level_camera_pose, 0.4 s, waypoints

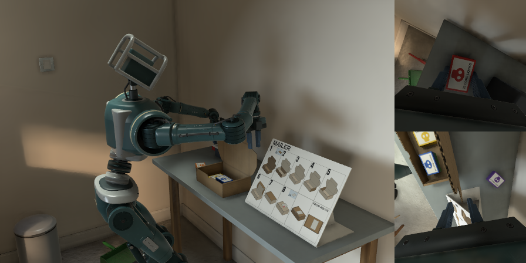R 233 583 1709, 5 100 -7, 87 -1 49, 33. L 108 790 2321, 17 98 14, 69 -1 -73, 49. Base. Camera 811, -1 29 96, 100 3 0
R558646677505600493587499549033 L527697830517598514569499427049 B500500500

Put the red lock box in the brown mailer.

L527686830517598514569499427043
